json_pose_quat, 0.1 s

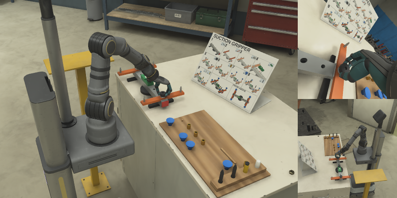R 428 129 981, 0 0 -100, 92 -40 0, 22, tips 12 22 104, 21 57 105, 4 56 105. Base. Camera -215 -1050 1885, 35 74 -57, 90 -43 1
{"arm": {"position": [0.428, 0.129, 0.981], "rotation": [0.001, 0.837, 0.547, 0.000], "gripper": 0.022, "thumb": [0.012, 0.022, 0.104], "index": [0.021, 0.057, 0.105], "middle": [0.004, 0.056, 0.105]}, "base": [0.000, 0.000, 0.000]}

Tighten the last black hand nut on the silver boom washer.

{"arm": {"position": [0.429, 0.129, 0.982], "rotation": [0.001, 0.853, 0.523, 0.000], "gripper": 0.007, "thumb": [0.017, 0.055, 0.089], "index": [0.018, 0.040, 0.099], "middle": [0.004, 0.041, 0.098]}}
